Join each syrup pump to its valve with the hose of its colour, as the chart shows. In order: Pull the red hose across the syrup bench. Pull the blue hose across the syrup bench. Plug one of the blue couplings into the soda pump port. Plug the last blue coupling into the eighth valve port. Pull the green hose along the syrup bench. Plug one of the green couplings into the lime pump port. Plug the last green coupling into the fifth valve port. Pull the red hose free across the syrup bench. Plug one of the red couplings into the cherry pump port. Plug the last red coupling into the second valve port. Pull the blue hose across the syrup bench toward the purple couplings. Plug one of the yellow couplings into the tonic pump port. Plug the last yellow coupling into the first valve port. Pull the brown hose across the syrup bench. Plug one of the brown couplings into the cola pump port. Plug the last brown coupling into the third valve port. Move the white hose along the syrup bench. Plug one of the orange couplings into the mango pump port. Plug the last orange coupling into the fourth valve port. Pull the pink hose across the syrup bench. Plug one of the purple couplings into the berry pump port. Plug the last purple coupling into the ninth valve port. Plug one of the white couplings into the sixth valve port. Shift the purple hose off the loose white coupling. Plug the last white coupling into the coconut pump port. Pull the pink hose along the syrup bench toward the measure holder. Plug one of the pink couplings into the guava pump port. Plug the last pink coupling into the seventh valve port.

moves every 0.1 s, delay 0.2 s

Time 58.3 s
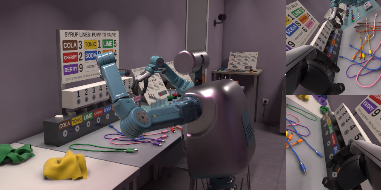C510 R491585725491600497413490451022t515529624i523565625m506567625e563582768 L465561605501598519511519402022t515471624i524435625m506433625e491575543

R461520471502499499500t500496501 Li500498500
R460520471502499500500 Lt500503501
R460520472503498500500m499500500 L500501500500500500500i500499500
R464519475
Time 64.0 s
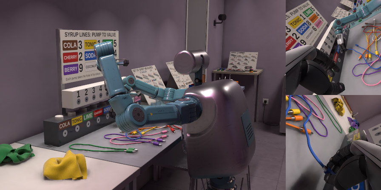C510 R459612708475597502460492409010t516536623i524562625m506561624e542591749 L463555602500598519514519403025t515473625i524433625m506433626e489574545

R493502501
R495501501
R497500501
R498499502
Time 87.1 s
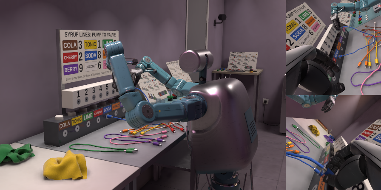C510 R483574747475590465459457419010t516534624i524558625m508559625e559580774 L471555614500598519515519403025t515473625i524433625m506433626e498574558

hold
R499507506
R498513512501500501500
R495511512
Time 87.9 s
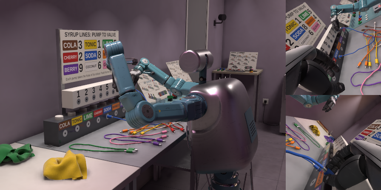C510 R480578752474590466460457419010t516534624i524558625m508559625e558580773 L471555614500598519515519403025t515473625i524433625m506433626e498574558

R496500502
hold
hold
hold
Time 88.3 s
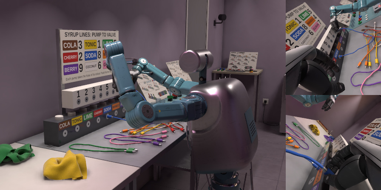C510 R479578753474590466460458419010t516534624i524558625m508559625e557578772 L471555614500598519515519403025t515473625i524433625m506433626e498574558

R498500501500500501500
R497501502
R496501502501501501500
R496501503
R495501504
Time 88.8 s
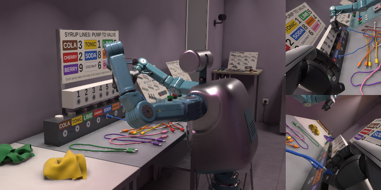C510 R478578753473590466460457419010t516534624i524559625m508559625e556578771 L471555614500598519515519403025t515473625i524433625m506433626e498574558

R494502504i497487495m497486493
R495502503
R495502505
R495502505
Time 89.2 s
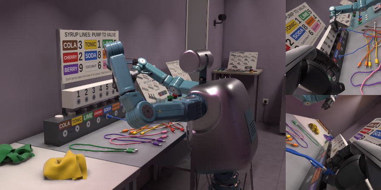C510 R477578754472590467460458418010t517534624i524559625m506559626e555577770 L471555614500598519515519403025t515473625i524433625m506433626e498574558

hold
R497502504500501500500t500526489i498485494
hold
hold
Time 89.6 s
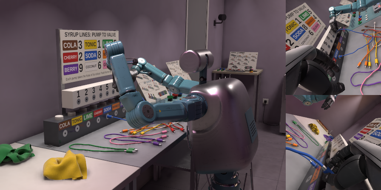C510 R476578754472590467461458418010t519535624i523560626m505559625e555576770 L471555614500598519515519403025t515473625i524433625m506433626e498574558

R497503505501501501500
R496503506501501502500t498526489
R495503507
R495503508
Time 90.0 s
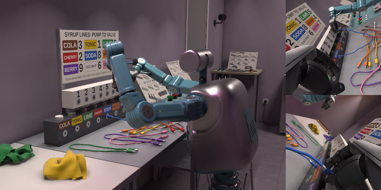C510 R476578754471590467462458418010t519535624i524560626m505559626e555576770 L471555614500598520515519403025t515473625i524433625m506433626e498574558

R495503507
Rt499526489
hold
R497503505
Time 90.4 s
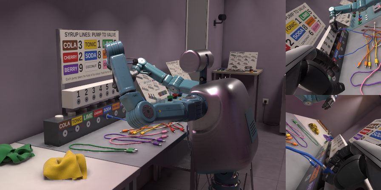C510 R475578755471590467462457418010t519535624i525560626m505560626e554575769 L471555614500598520515519403025t515473625i524433625m506433626e498574558

hold
Lt500504501i500494502m500504497
Lt500516502i498484502m499516485
Lt500529501i496471501m499523467
Lt500532498i494470497m500516462
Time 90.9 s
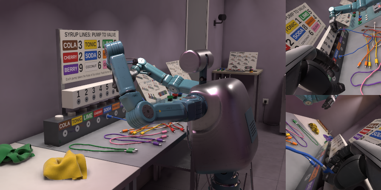C510 R475578755471590467462457418010t519536624i525560626m505560626e554575769 L471555614500598520515519403030t515478626i524426627m506440620e498574558

Lt500523496i494479496m501506467
Lt500512497i495490497
Lm501501492
Lm500500497
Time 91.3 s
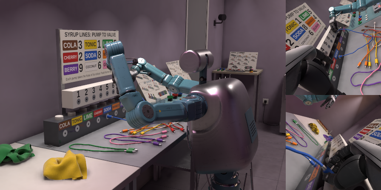C510 R475578755471590467462457418010t519536624i525560626m505560626e554575769 L471555614500598520515519403069t515510624i516395624m506456577e498574558

Rt500520492i497488496m500488495 L497502501500499500500t500494501i500502501
R498503504t500507498i499496499m500496499 L488511501499495500500t500489501i500508501m500500499
R500502502t500499500i500501500m500501500 L478522501498489500500t500487501i500511502
R501501500t500499500i500501500 L470531501498483500500t500489498i500512500
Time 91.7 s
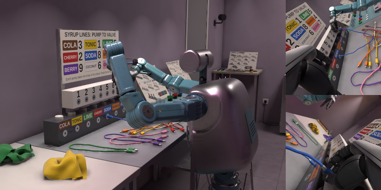C510 R475578755470590467462457418011t519535624i524561626m506561626e554575769 L469557614499598519518519403063t515506624i515398625m506456574e499574557

R502499498t500498500i500501500m499501500 L467535501498478501500t500490492i500512492
R505490496t500498500i500502500m499502500 L466536500497474501500t501488484i500511489
R511480495t500495499i500505499m500505499e508494507 L466535500496472501500t501490485i501511484
R520475495501502500500t498494500 L467534501496471501500t501490490i501510489
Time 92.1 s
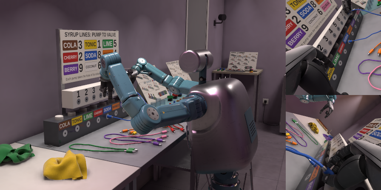C510 R476577754470590468461458418016t518532624i525563626m505563626e556576771 L456571614494599514546515413038t516490617i515416619m506457574e505577551

R529476497501505498500t497495500i499502499m501503499 L469533501497470501500t501489496i501510494
R539482504501508496500t497498501 L469532501497470500500t501491498i501509498
R545488512502510495500m501500500 L469532501497471499500t501490499i501511500
R548491517502511495500 L469531502496471499500i500505500
